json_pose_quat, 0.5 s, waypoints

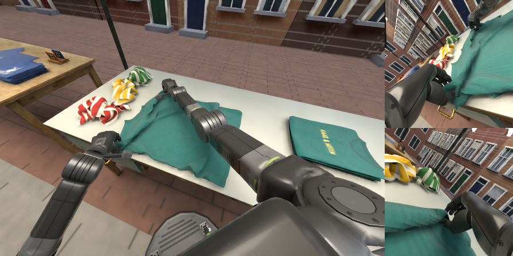R 838 -200 839, 59 1 -81, 81 2 59, 17, tips 16 31 124, 22 62 126, 4 64 126, -13 67 123, -30 67 111. L 521 115 837, 37 -6 -93, -91 16 -38, 16, tips 15 -32 124, 22 -63 126, 4 -63 125, -14 -68 123, -30 -67 110. Base. Head -25 45. Camera 110 -34 1325, 58 -30 -76, -42 -91 4
{"right": {"position": [0.838, -0.200, 0.839], "rotation": [0.216, 0.666, 0.680, 0.220], "gripper": 0.017, "thumb": [0.016, 0.031, 0.124], "index": [0.022, 0.062, 0.126], "middle": [0.004, 0.064, 0.126], "ring": [-0.013, 0.067, 0.123], "little": [-0.030, 0.067, 0.111]}, "left": {"position": [0.521, 0.115, 0.837], "rotation": [0.123, -0.633, 0.750, -0.147], "gripper": 0.016, "thumb": [0.015, -0.032, 0.124], "index": [0.022, -0.063, 0.126], "middle": [0.004, -0.063, 0.125], "ring": [-0.014, -0.068, 0.123], "little": [-0.030, -0.067, 0.110]}, "base": [0.000, 0.000, 0.000], "head": [-0.436, 0.785]}

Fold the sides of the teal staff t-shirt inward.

{"right": {"gripper": 0.040, "thumb": [0.015, 0.020, 0.124], "index": [0.021, 0.075, 0.125], "middle": [0.004, 0.075, 0.125], "ring": [-0.012, 0.074, 0.121], "little": [-0.027, 0.077, 0.109]}, "left": {"gripper": 0.040, "thumb": [0.015, -0.019, 0.124], "index": [0.021, -0.075, 0.125], "middle": [0.004, -0.074, 0.126], "ring": [-0.013, -0.075, 0.122], "little": [-0.027, -0.077, 0.109]}}
